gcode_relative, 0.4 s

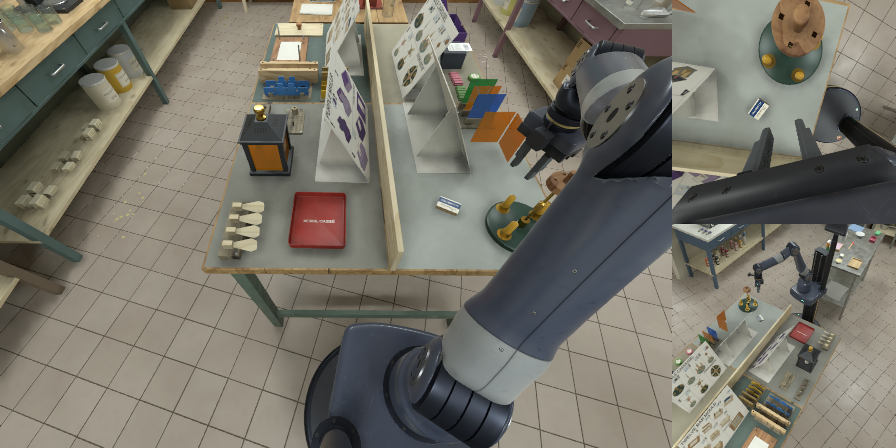R 540 -160 1129, 0 0 -100, -79 -61 -1, 34. Base. Camera 9 168 1590, 53 11 -84, 21 -98 0

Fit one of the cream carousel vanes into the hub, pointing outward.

G91 G1 X-23.6 Y104.6 Z-18.5 A0.4 B0.2 C-3.7 S33.6
